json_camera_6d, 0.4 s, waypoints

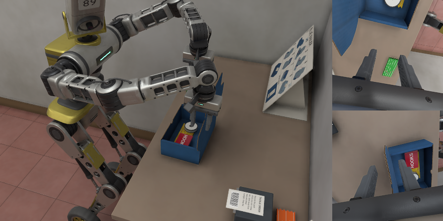R 113 45 1134, -1 75 67, -93 -25 26, 40. L 127 -142 1370, 5 65 75, -93 -24 27, 40. Base. Camera 985, -1 -78 -63
{"right": {"position": [0.113, 0.045, 1.134], "rotation": [-0.365, 0.616, -0.698, -0.931, -0.252, 0.264], "gripper": 0.040}, "left": {"position": [0.127, -0.142, 1.370], "rotation": [-0.359, 0.717, -0.598, -0.932, -0.242, 0.270], "gripper": 0.040}, "base": [0.000, 0.000, 0.000]}

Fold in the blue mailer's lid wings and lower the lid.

{"right": {"position": [0.113, 0.052, 1.139], "rotation": [-0.365, 0.616, -0.698, -0.931, -0.252, 0.264], "gripper": 0.040}, "left": {"position": [0.229, -0.134, 1.368], "rotation": [-0.365, 0.558, -0.746, -0.930, -0.250, 0.268], "gripper": 0.040}, "base": [0.000, 0.000, 0.000]}
